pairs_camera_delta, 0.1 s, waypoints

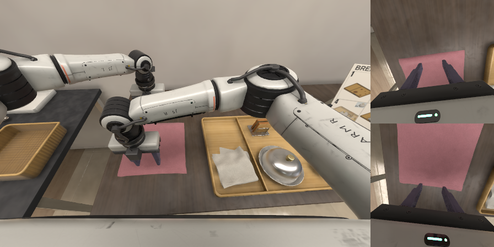R -139 143 465, 0 62 78, 100 -3 2, 66. L -149 -40 608, 0 63 78, 100 -4 3, 67. Base. Head 0 52. Camera 1361, 0 -62 -78

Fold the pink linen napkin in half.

R: position x=+0 y=+5 z=+9 rotation rx=+0.1 ry=-0.1 rz=+0.0 | L: position x=+0 y=+7 z=+8 rotation rx=+0.4 ry=+0.5 rz=+0.6 | base forward=+0 left=+0 turn_left=+0.0 | head pan=+0.2 tilt=-0.1
